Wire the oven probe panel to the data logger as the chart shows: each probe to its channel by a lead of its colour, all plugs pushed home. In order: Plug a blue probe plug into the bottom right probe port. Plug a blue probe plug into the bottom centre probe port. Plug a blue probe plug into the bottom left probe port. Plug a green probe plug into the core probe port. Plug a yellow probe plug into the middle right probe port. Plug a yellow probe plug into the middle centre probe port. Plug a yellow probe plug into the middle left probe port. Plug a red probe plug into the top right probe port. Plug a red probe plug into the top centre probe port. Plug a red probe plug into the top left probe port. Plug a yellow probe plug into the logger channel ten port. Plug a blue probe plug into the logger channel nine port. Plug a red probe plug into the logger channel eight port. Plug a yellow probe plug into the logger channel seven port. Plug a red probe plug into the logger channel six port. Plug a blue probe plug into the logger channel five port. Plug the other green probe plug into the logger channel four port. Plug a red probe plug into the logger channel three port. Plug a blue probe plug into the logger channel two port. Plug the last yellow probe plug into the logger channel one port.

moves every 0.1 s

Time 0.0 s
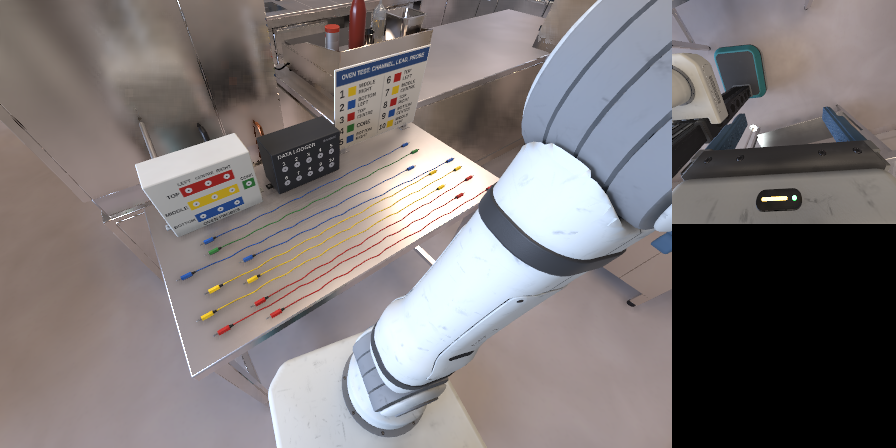C550 R628579309500600500595500533110e538514281 E480550

hold
B500500498
B500500493
B500500484
B500500473
B500500463
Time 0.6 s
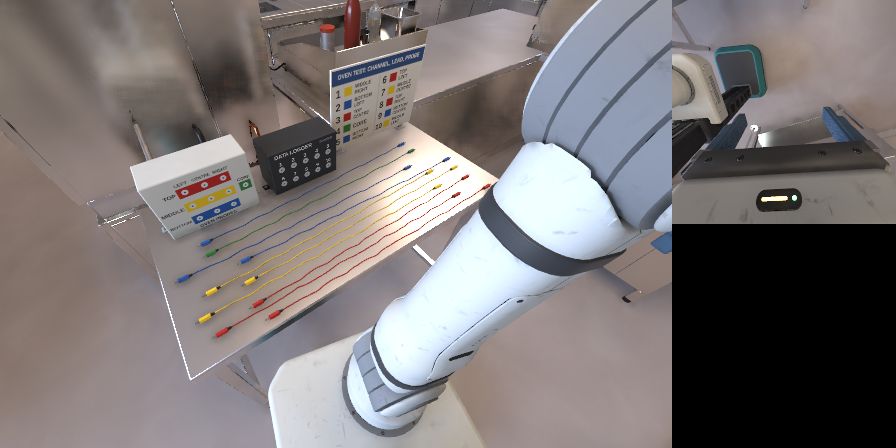C550 R628579309500600500595500533110e538514281 E480550

R500500499 B500500452
B500501442
B500501433
R501500500 B500501425
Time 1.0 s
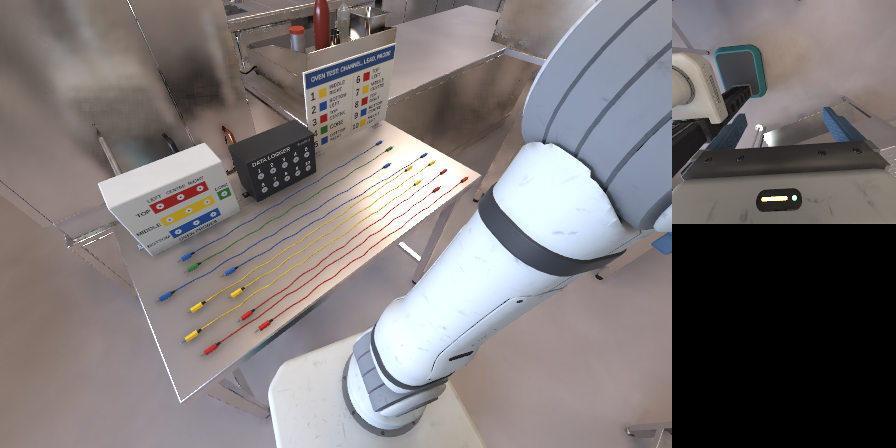C550 R628579308500600500594500533110e539514281 E480550

B500502415
B500502408
B501503400
B501504393
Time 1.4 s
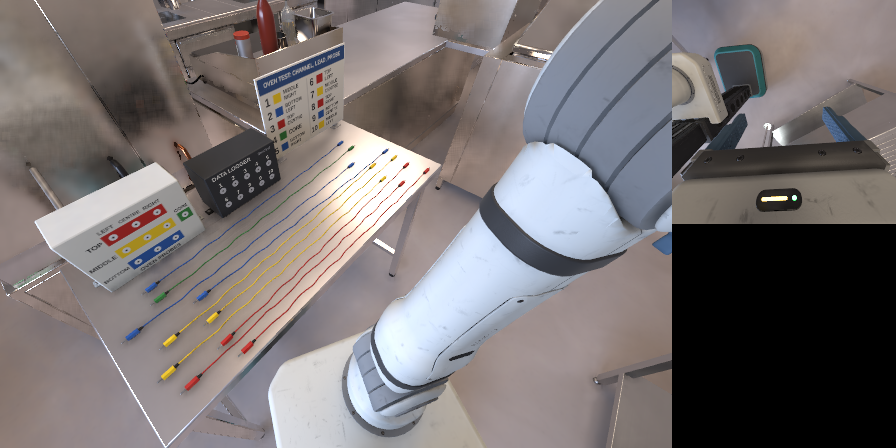C550 R628579308500600500594500533110e538514281 E480550

R500500500500501500500 B500505387
B499507384
B500505382
R501501501 B501505378
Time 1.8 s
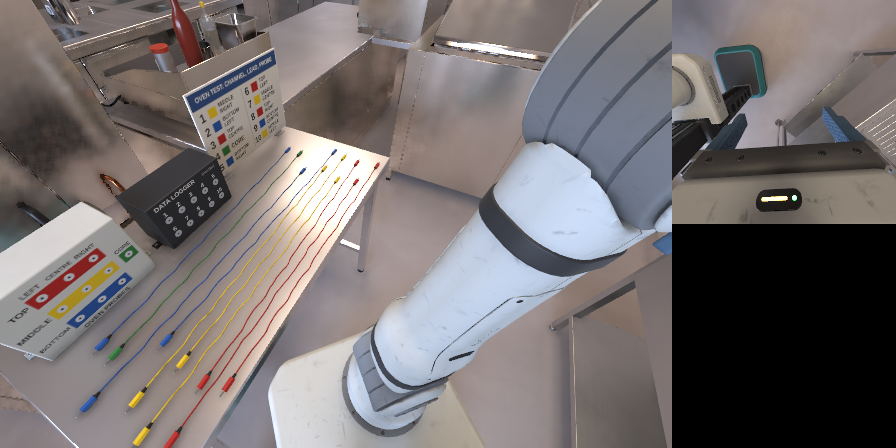C550 R628578308500600500595500532110e539514282 E480550

B499510379
B498510383
B500506387
B500509388
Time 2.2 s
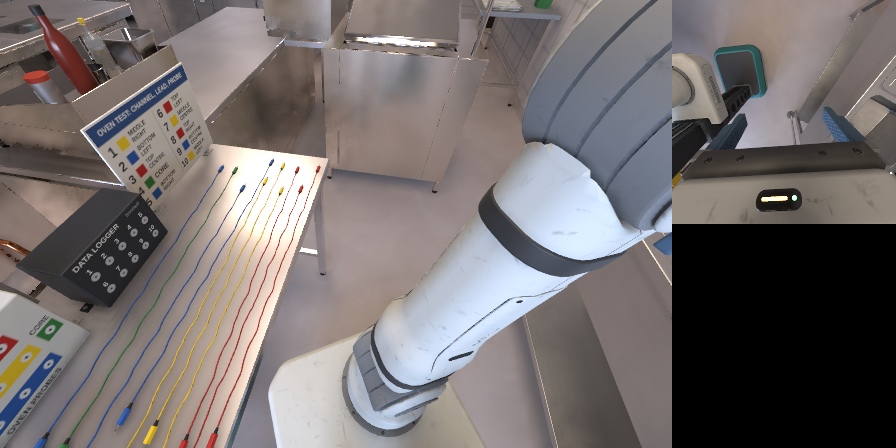C550 R628579308500600500595500532110e538514281 E480550

B498514399
B502510403
B503509403
R504504508 B501516414
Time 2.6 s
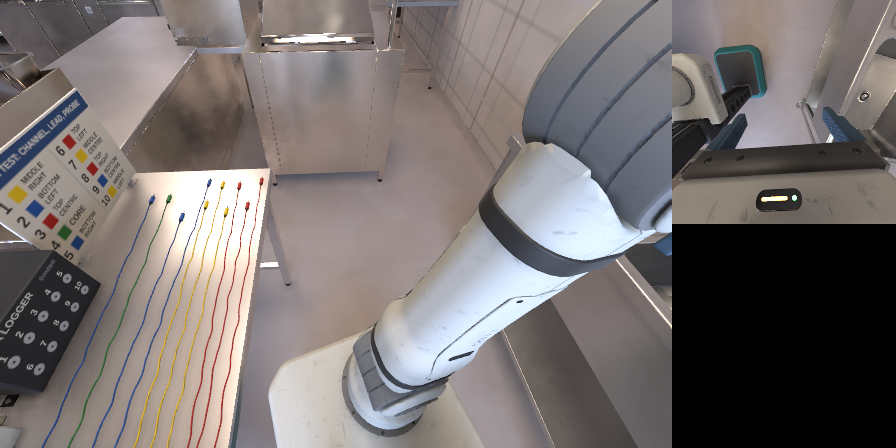C551 R627580308499600499595501532110e537514279 E480550

R495496492 B502515422
B505512426
B504515429
B503518437
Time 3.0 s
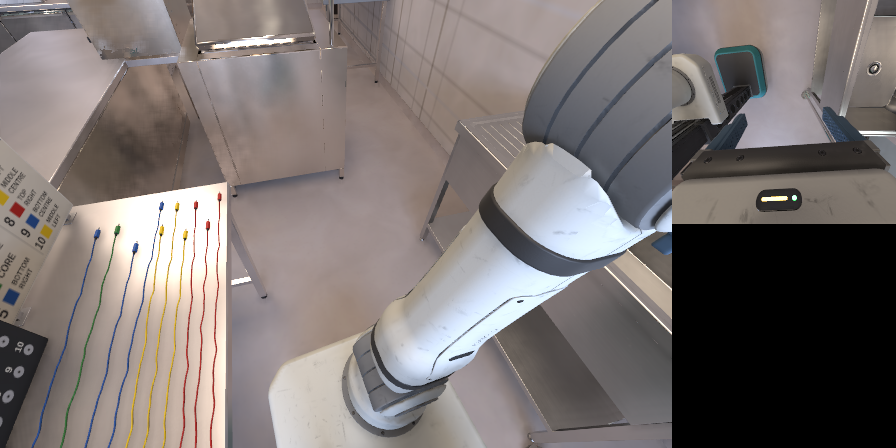C551 R627580308499600499595501532110e537514279 E480550

R495496493 B504516441
B504516444
B503519455
B502519462
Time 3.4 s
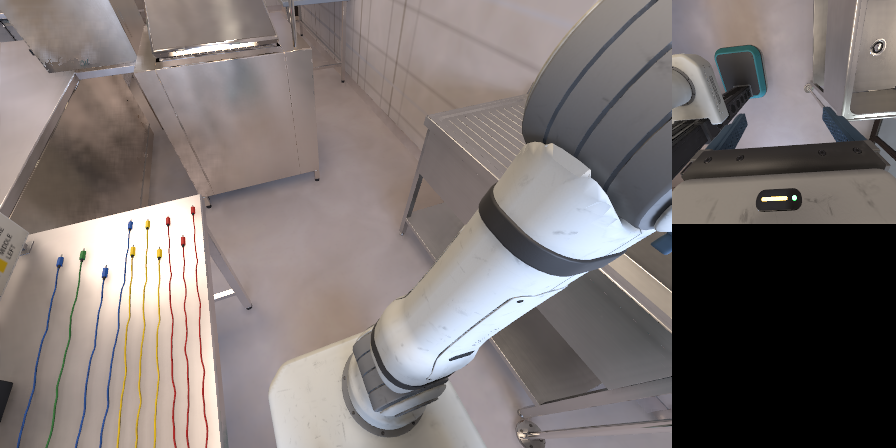C550 R627579308500600500595501532110e538514281 E480550

R499499499500499500500 B503519467
B501520477
B504520484
R498499498 B512520489
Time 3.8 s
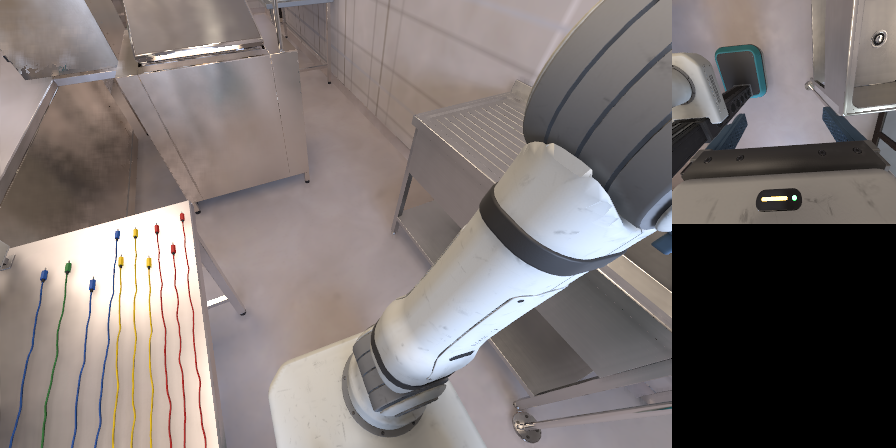C550 R628579309499600500594501533110e538514282 E480550

B521519489
B529518485
B536517483
B542516482
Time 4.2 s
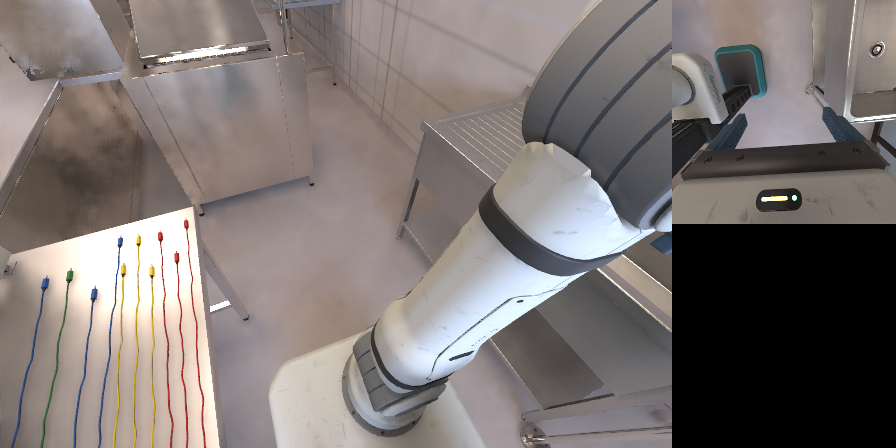C550 R627579309500600500594501533110e538514282 E480550

B548515480
B551515480
B552514479
B553513479
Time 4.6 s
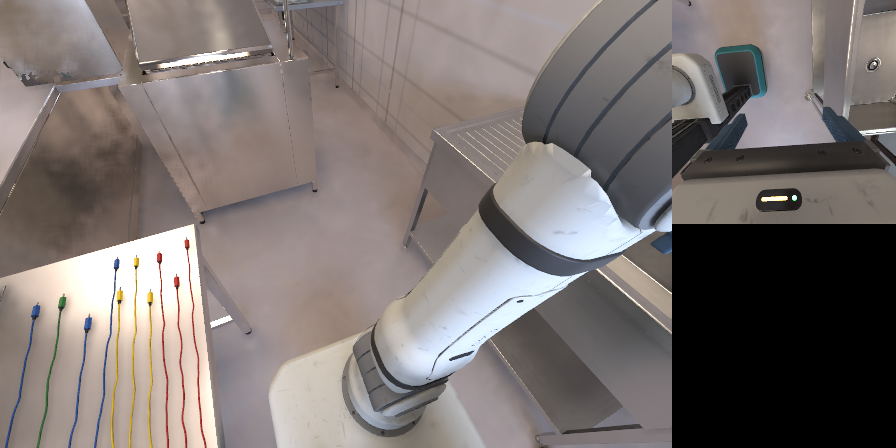C550 R627579309500600500594501533110e538514281 E480550

B551512479
B547511478
B542511478
B535510478
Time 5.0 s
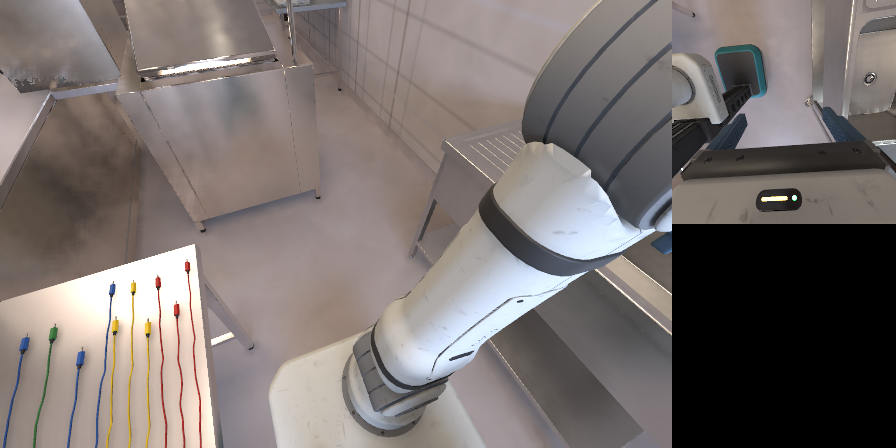C550 R627579308500600499594501533110e538514281 E480550

B527510478
B519510478
B510510478
B502510480
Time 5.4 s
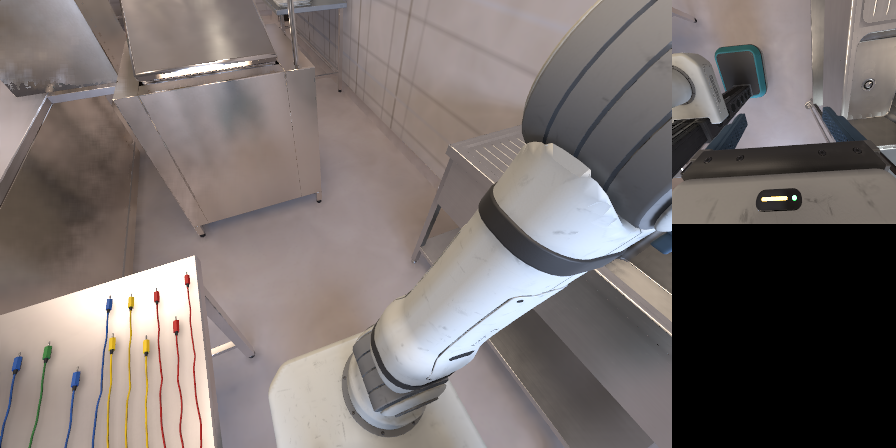C551 R627579308500600499594501533110e538514281 E480550

B499509490
R501500499 B499509504
B499509517
B499509531
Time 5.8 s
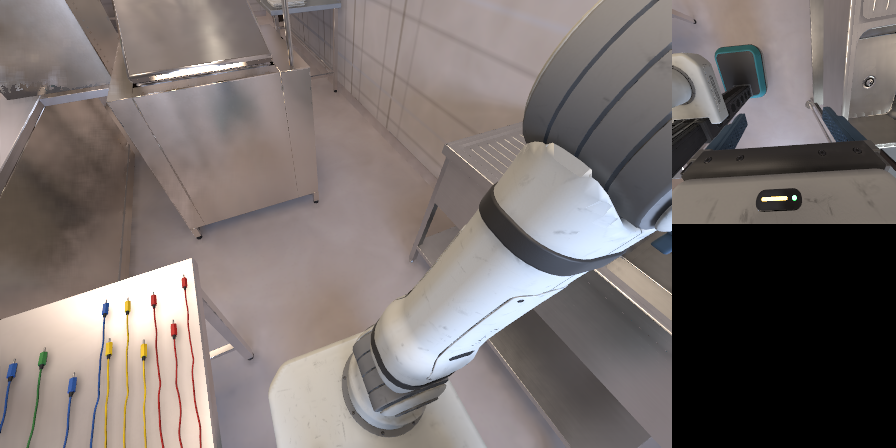C550 R628579308500600500594501533110e539514281 E480550

R500500500 B499509544
B499509555
R499500502 B499508564
B499508573
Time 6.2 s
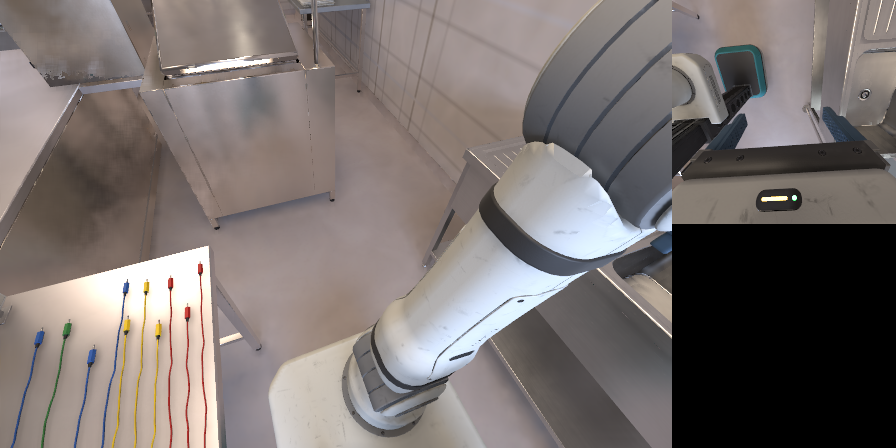C550 R627579309500600500594501533110e538514281 E480550

B500508581
B499507589
B499506596
R501500500 B500506603
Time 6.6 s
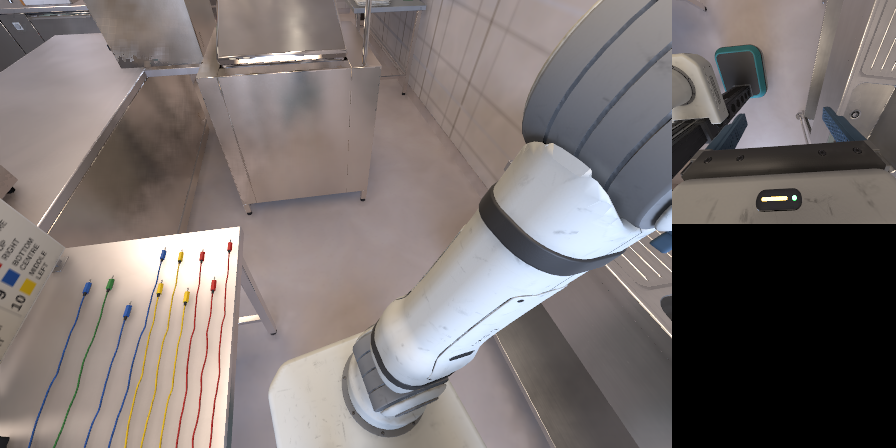C550 R627579309500600500594501533110e538514281 E480550

B501506609
B499503611
B499502614
B501505617
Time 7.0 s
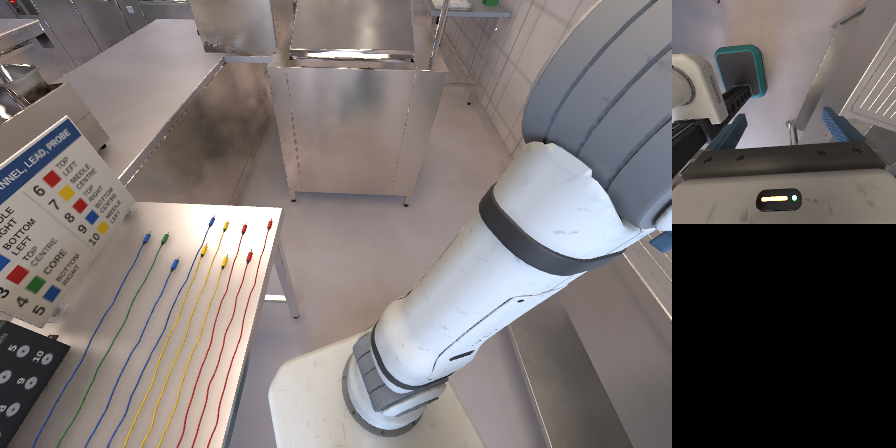C550 R627579309499600500594501533110e537514282 E480550

R495498502500499499500 B501503620
B498498615
B499500618
B502503616
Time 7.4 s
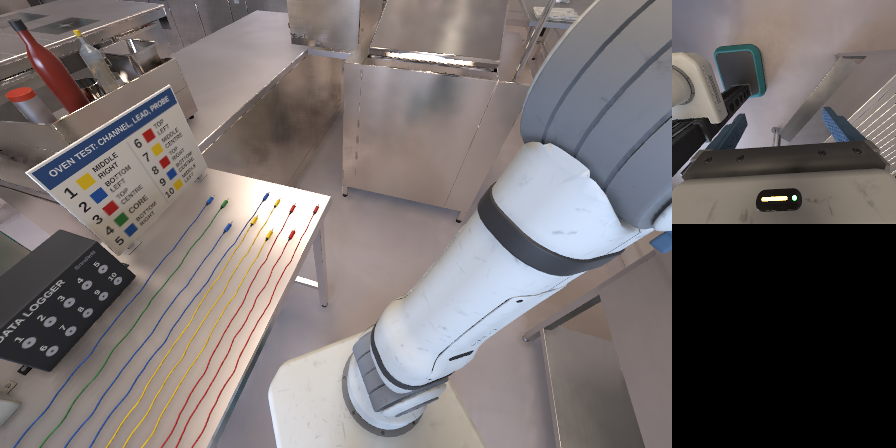C550 R627580310499600500594501534110e535514283 E480550

B497497609
B496494606
B499501597
B499500596
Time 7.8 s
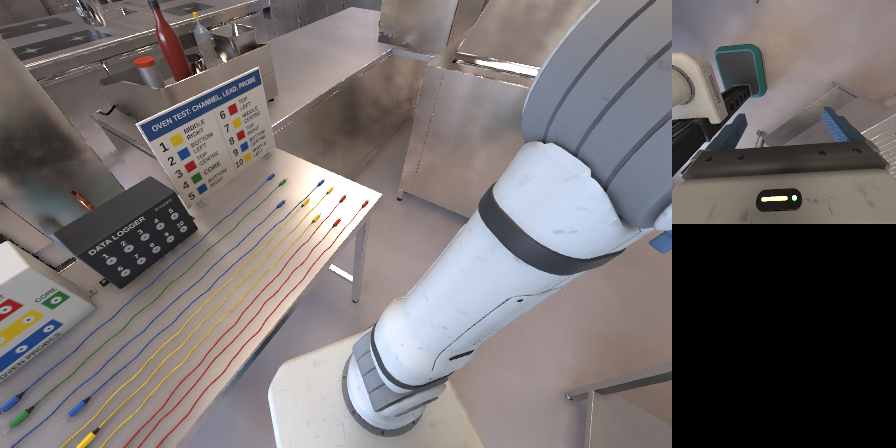C550 R627580309499600500594501534110e537514282 E480550

B497494588
R513505494 B500497587
B502500584
B499495577
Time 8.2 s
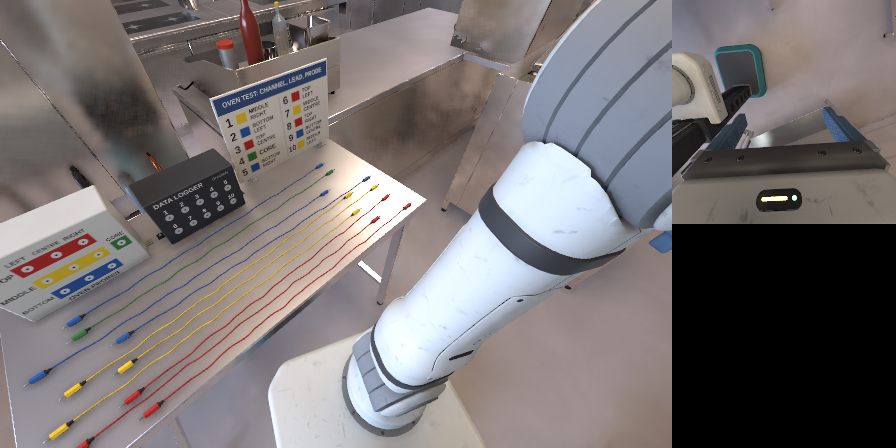C551 R628578309500600499594500534110e540514280 E480550

B499494574
B500498566
B500497562
B500494554
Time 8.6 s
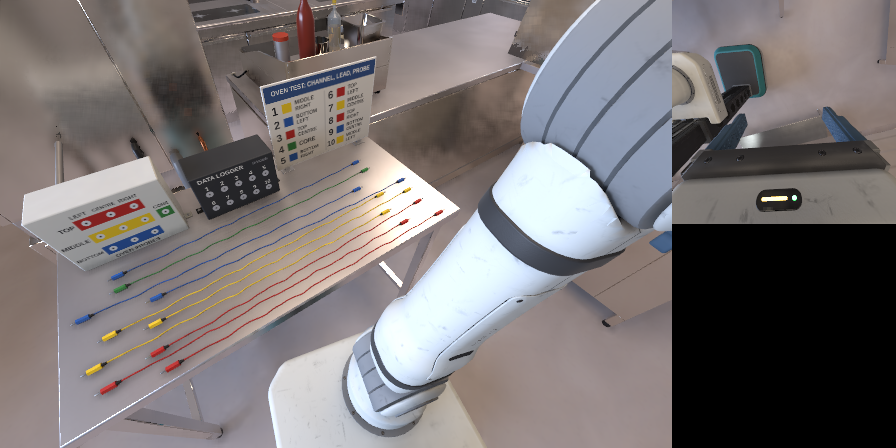C551 R628578309501600499594499534110e540514280 E480550

R508503497500501501500 B501495549
B501496544
B500494535
R503500498 B501493525
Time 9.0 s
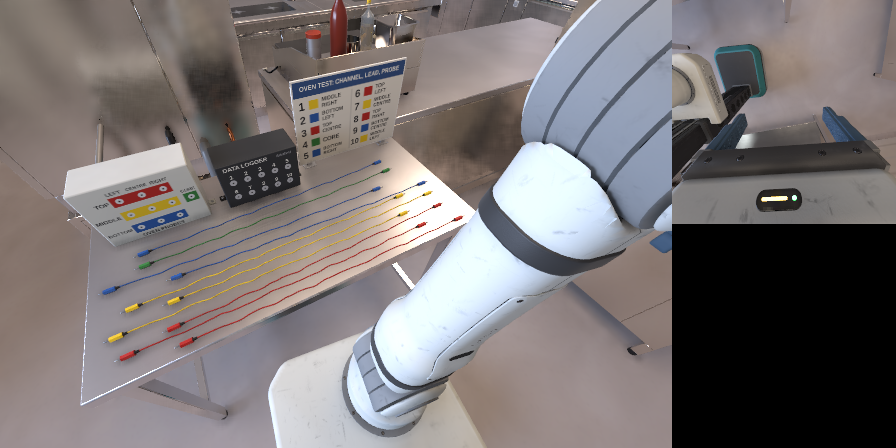C550 R628579309500600499595500533110e539514281 E480550

hold
R497499501
hold
hold
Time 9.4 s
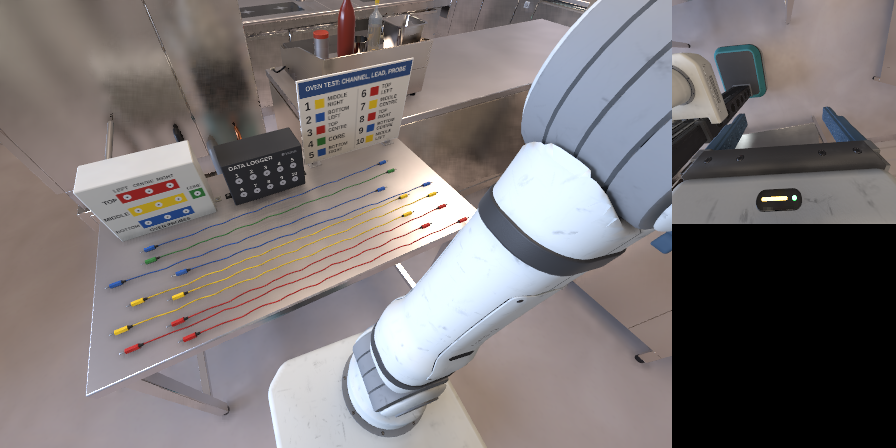C550 R628579309500600499594500533110e538514281 E480550

hold
hold
hold
hold
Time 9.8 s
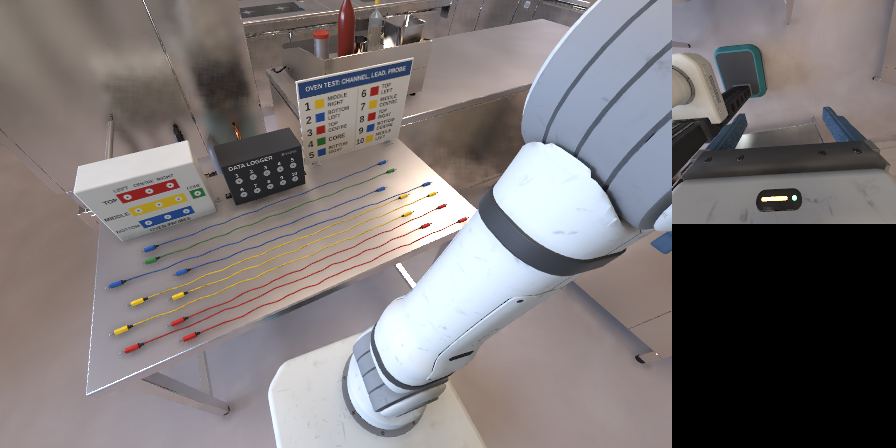C550 R627579309500600499594500533110e538514281 E480550

hold
hold
B500500500
R500503500e500503500
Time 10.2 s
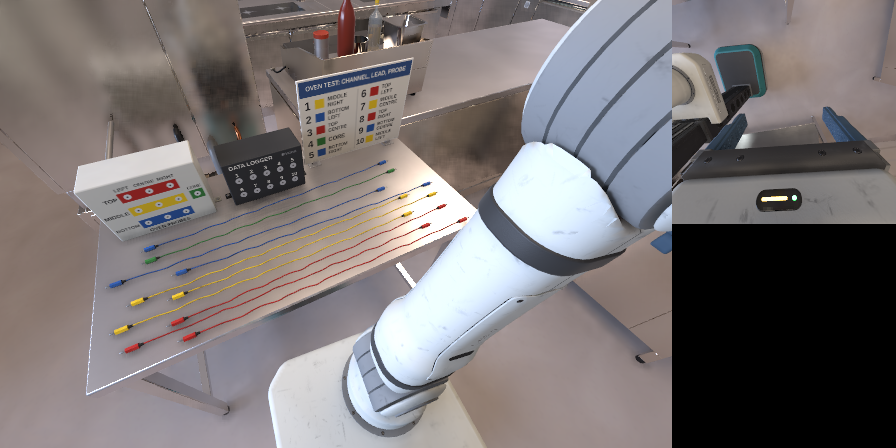C550 R627579309500600499594500533110e538514281 E480550

R500509500e500510500
R500517500e500517500
R500523500e500521500
R500526500e500522500
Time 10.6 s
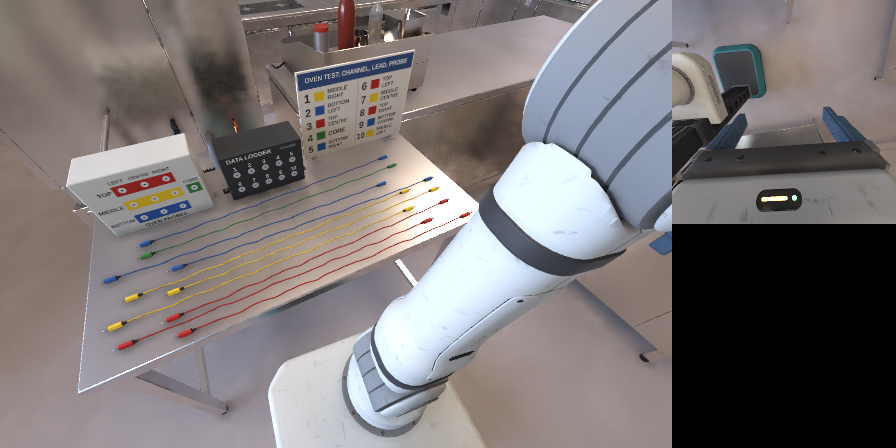C550 R628580309500600499594500533110e538513281 E480550

R500525500e500522500
R500523500e500521500
R500520500e500521500
R500520500e500521500
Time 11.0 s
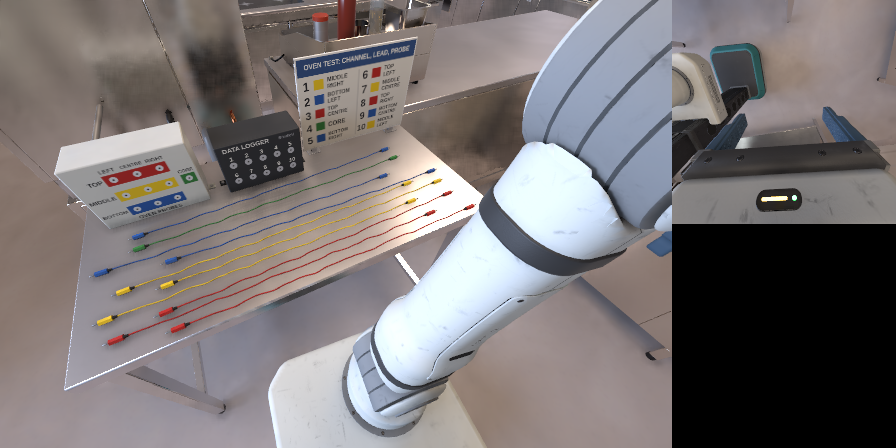C550 R628581309500600499594500533110e538513281 E480550

R500520500e500521500
R500520500e500521500
R500516500e500521500
R500509500e499515500
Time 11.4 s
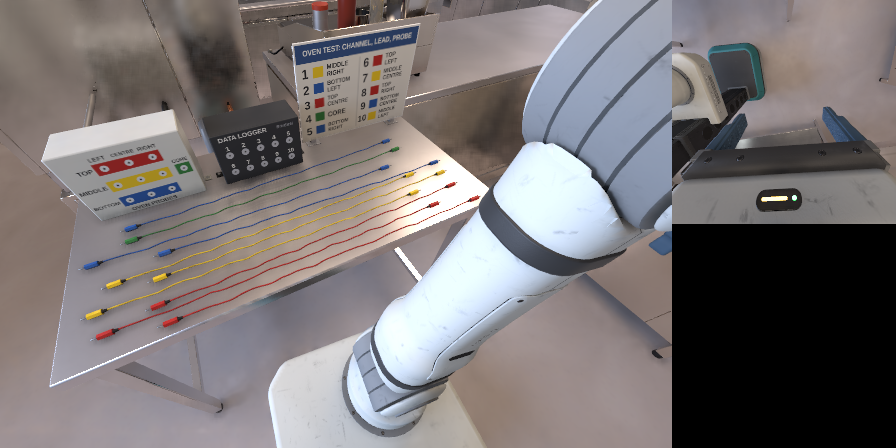C550 R628579309500600499594500533110e538513281 E480550

hold
hold
hold
hold
hold
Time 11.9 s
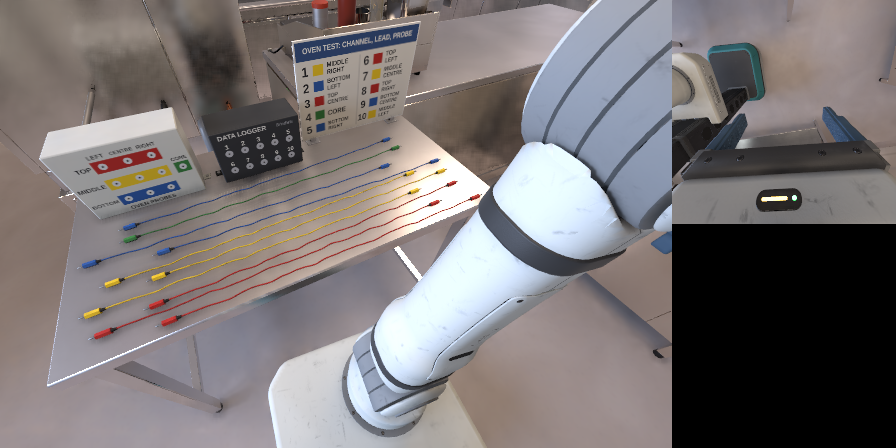C550 R628579309500600499594500533110e538514281 E480550

E510498
E534493
E563488
E582484
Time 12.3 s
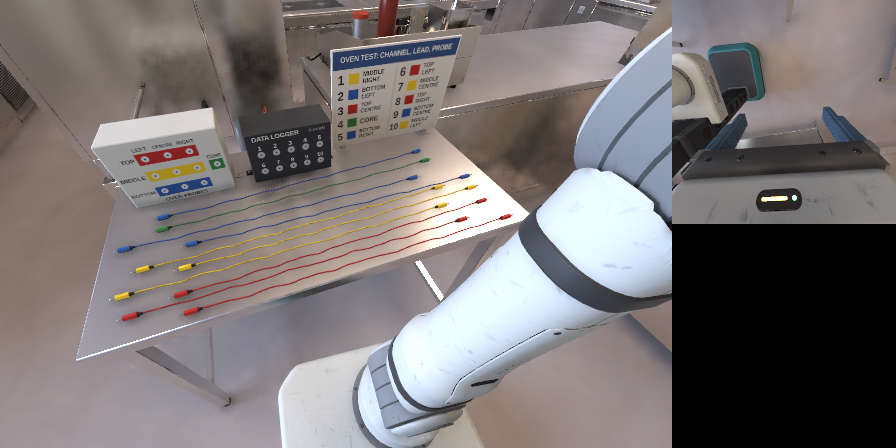C549 R638580287500600499598500517110e546515274 E489548

E580485
E556489
hold
hold
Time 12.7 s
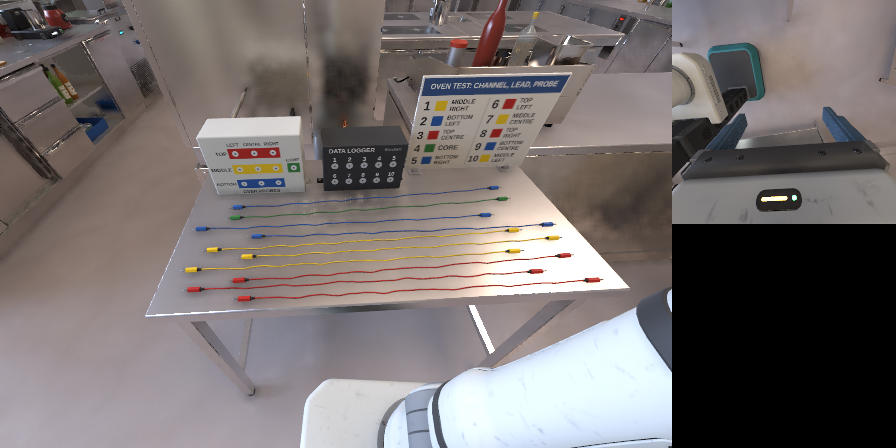C546 R647580251500600499600500494110e554516261 E503546

hold
hold
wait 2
R489502508500499500460
R477505517501498501460
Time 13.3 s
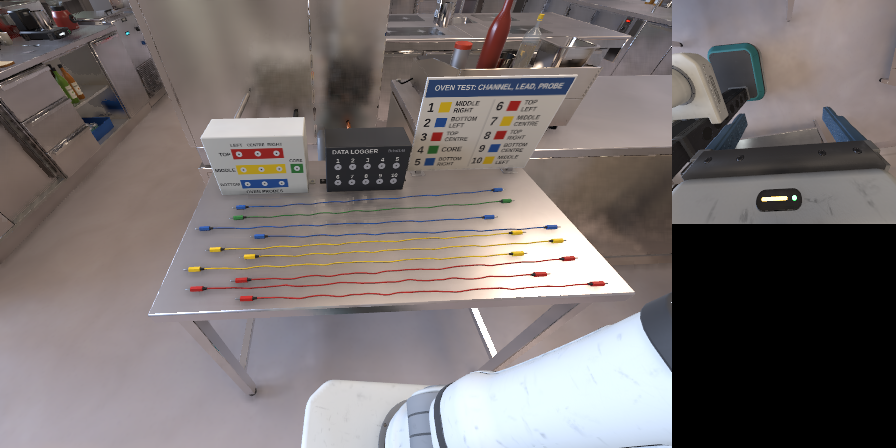C546 R646581252499600500600500494110e552515261 E503546

R465507525502496501460
R459509529502493501460
R455510531503492502460
R454509532503493502460
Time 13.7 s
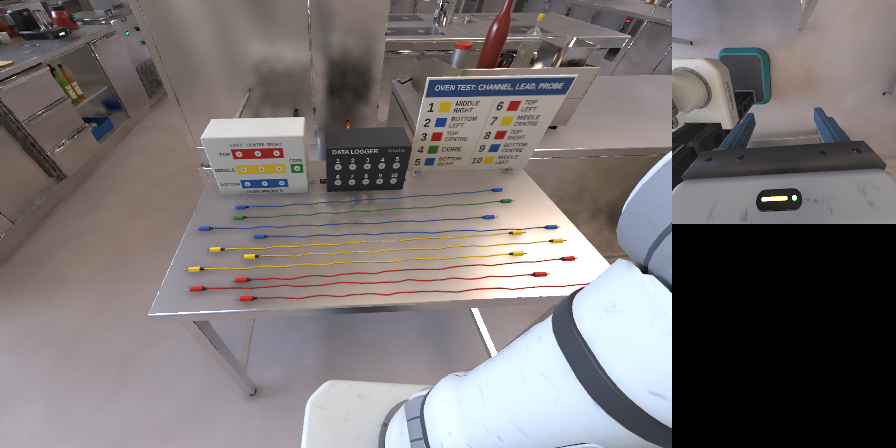C546 R629585264498600502600502502081e538514262 E503546

R455510532503493502460
R455510533503492503460
R454510533503492503461
R455509532503493503500
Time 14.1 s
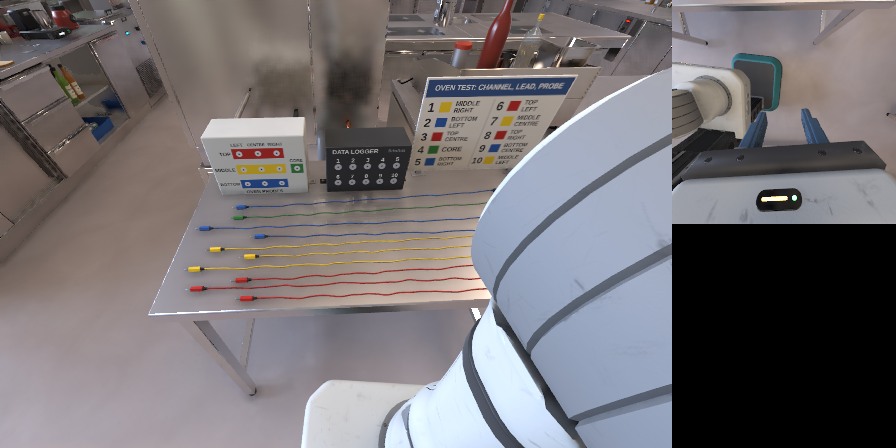C546 R610589278495600506599505514045e522515259 E503546

R454509532503493502500
R454510532504493502500
R455509532504493503500
R467506524503494503500
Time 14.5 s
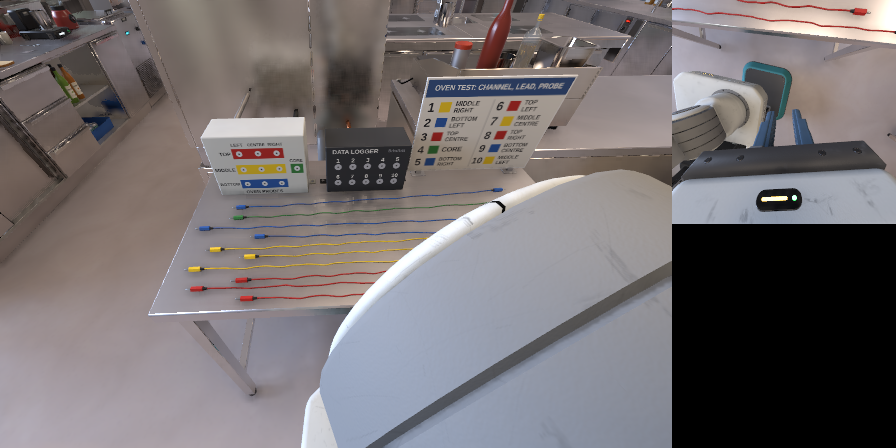C546 R591593292491599509597506524024e511518251 E503546

R485503512
hold
R501499500500500500500
hold
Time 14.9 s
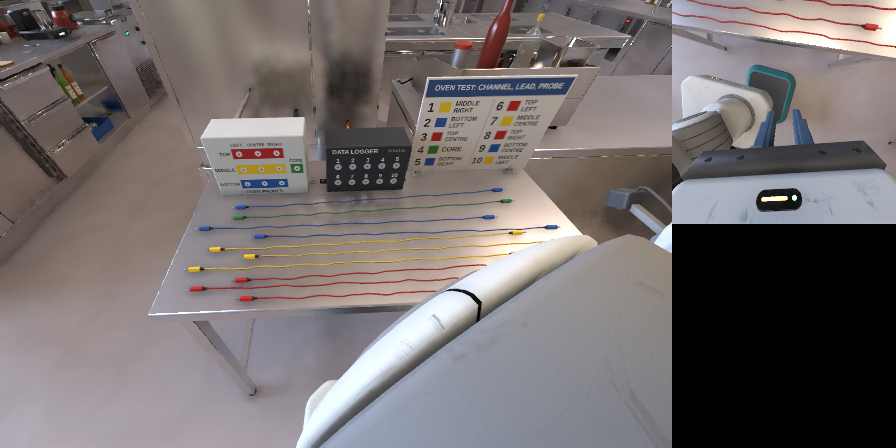C546 R587594295490599510596507527024e510519248 E503546

hold
R494502512501499501500
R487503526501497501500
R481505538502495501500
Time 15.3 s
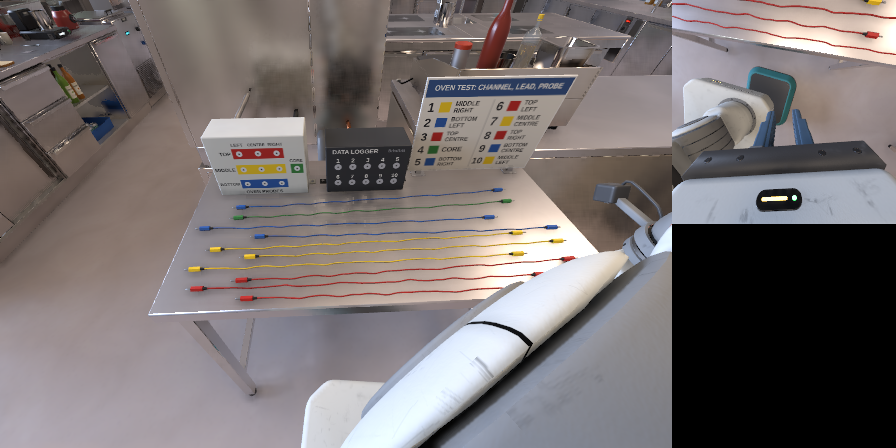C546 R584594301489599510595508529024e513519247 E503546

R477505545502495501500
R474506549502495502500
R473506551503494502500
R471506550503494502500
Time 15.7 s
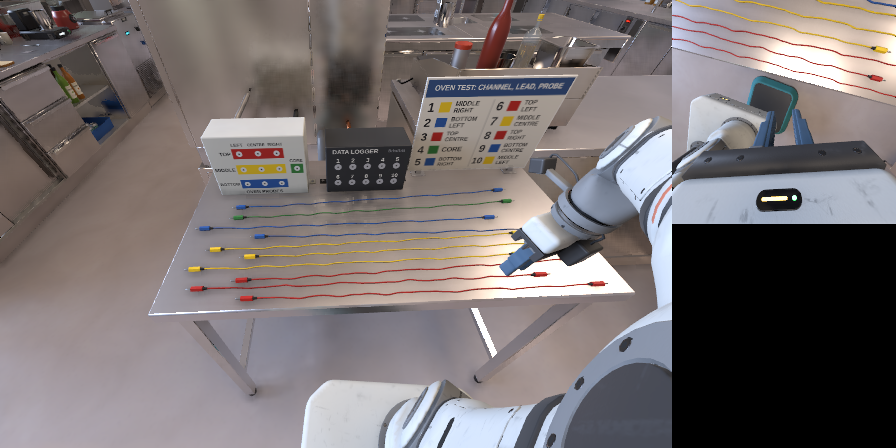C546 R574597321487598512593508537024e523517245 E503546

R467507547503494502500
R464508544503494502500
R461508541504494503500
R458508538504493503500
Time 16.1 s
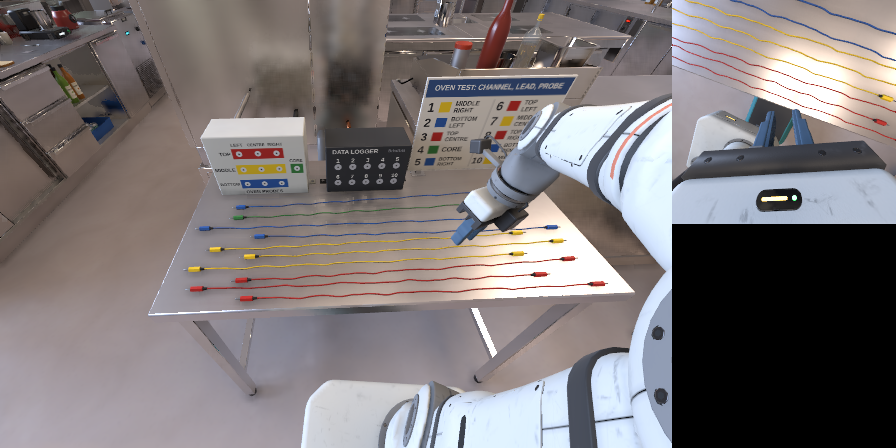C546 R559601341483598514589509545024e533515251 E503546

R455509535504492503500
R452510531504491503500
R451510528504491503500
R450510526504492503500
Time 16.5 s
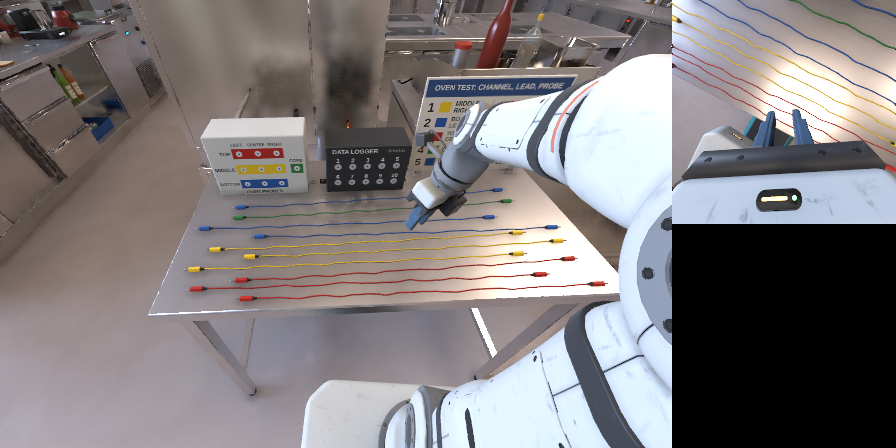C546 R540605355478596516582509557024e537514259 E503546

R449510525503492503500
R448510524503492503500
R448510524503492503500
R449510523504492503500
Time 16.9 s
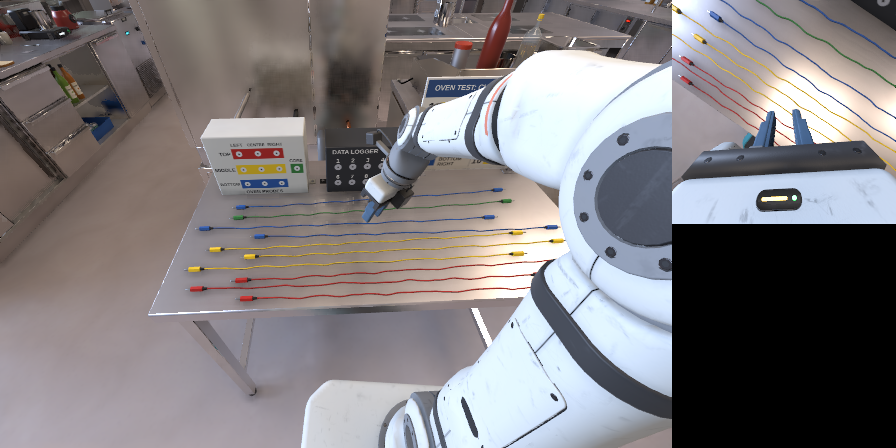C546 R518609365473595517574509566024e537514271 E503546

R449510524504492503500
R448510524503492503500
R448510524503492503500
R448510524503492503500
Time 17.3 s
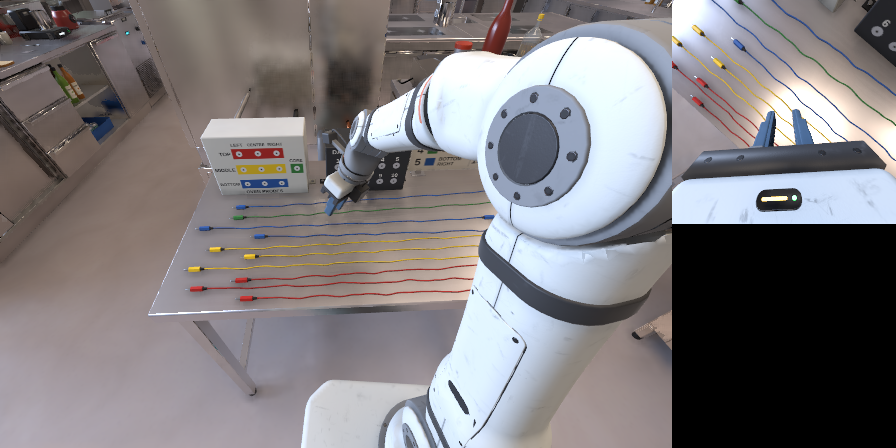C546 R496614376468593518566508575024e533517284 E503546

R449510524503492502500
R449510524504492502500
R448510524504492503500
R448510523503492503500
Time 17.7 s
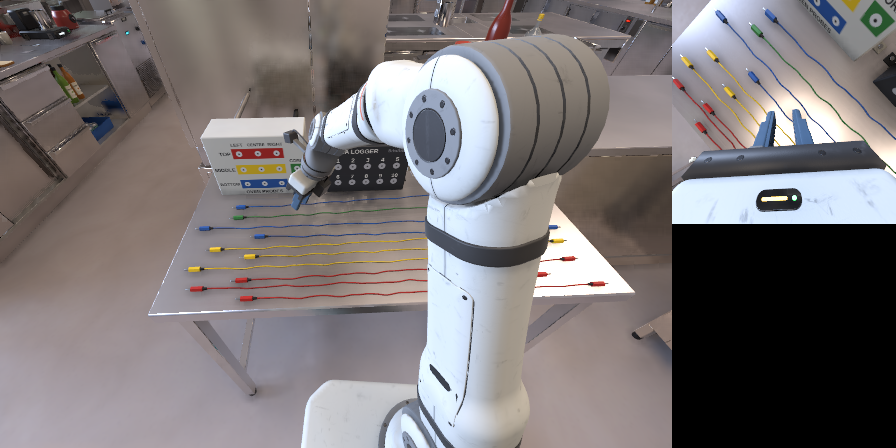C546 R474618386464591518556506583024e524522298 E503546

R449510524503492503500
R449510524503492503500
R449510524504492503500
R448510524504493503500
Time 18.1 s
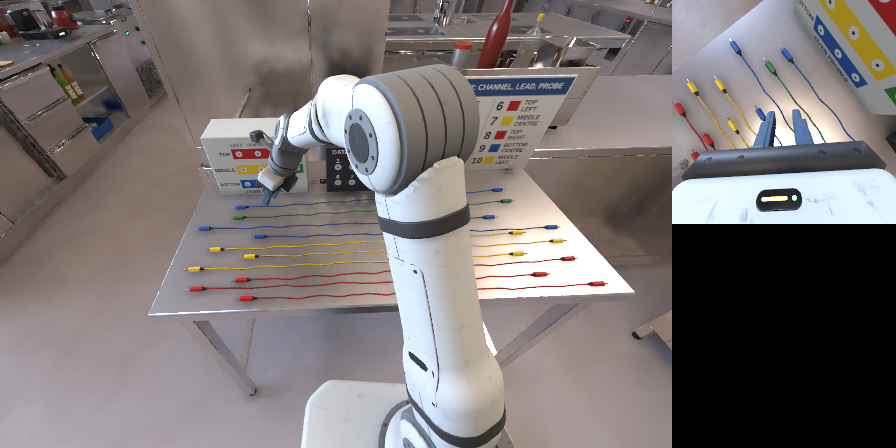C546 R452623397459590517546504589024e514530311 E503546

R449510524503493503500
R454512521503492502500
R461514518503492502500
R473517512503494503500
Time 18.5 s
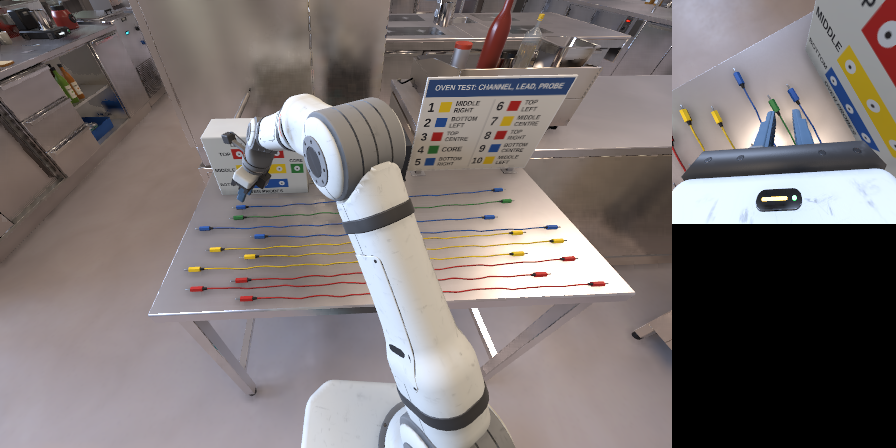C546 R433628406455588515535502594024e503542322 E503546

R484518507503495503500
R494512503
hold
R500500500500500500500
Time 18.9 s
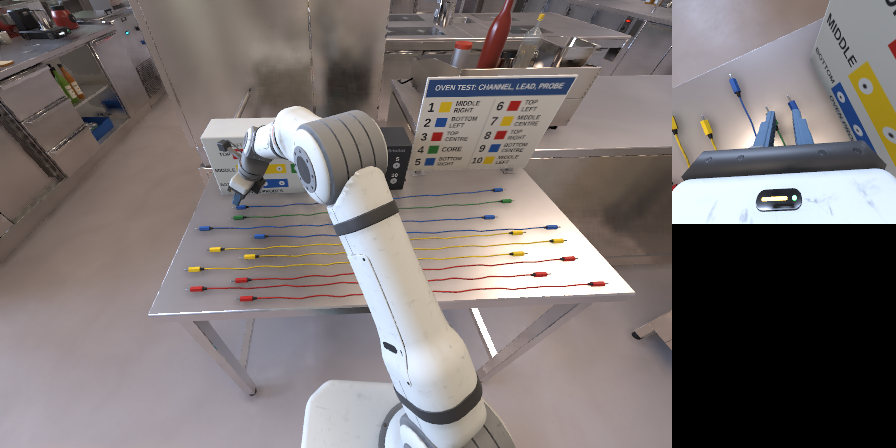C546 R429634408452586515531500595024e500545325 E503546

hold
hold
hold
R497508506500500500511
R494517512
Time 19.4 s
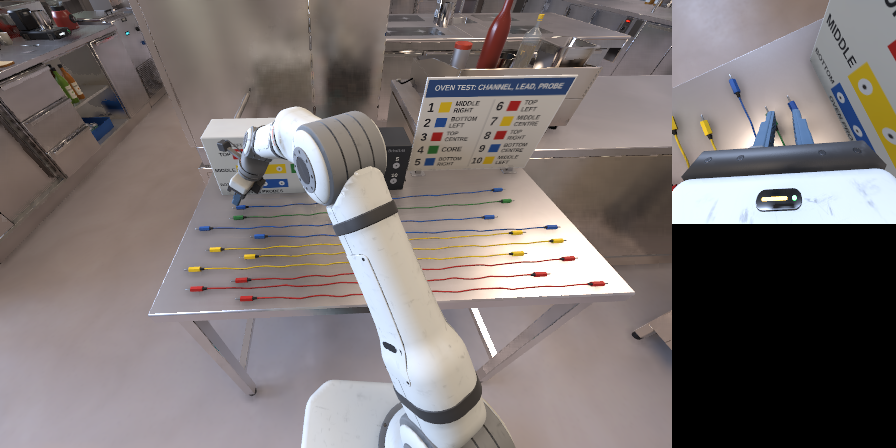C546 R428635409452586515531500595024e500547326 E503546

R492522515
R493521514
R496519509
R498518504
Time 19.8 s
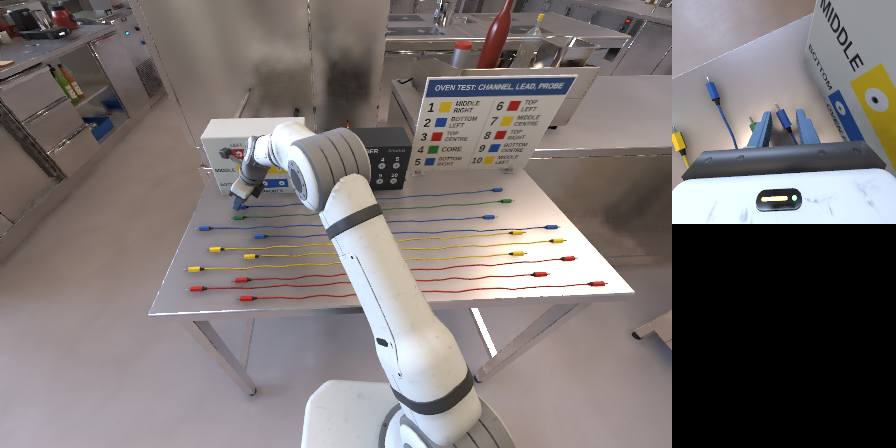C546 R426644414452587515531501595035e497555331 E503546

R500511500
R500505499
hold
hold
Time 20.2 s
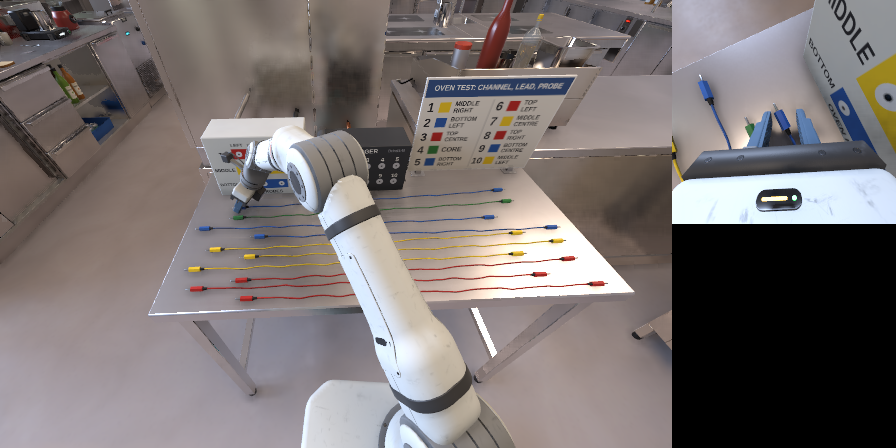C546 R425646415452586516531500595035e496556332 E503546

R500505499499500500465
hold
hold
R499505498499500499500
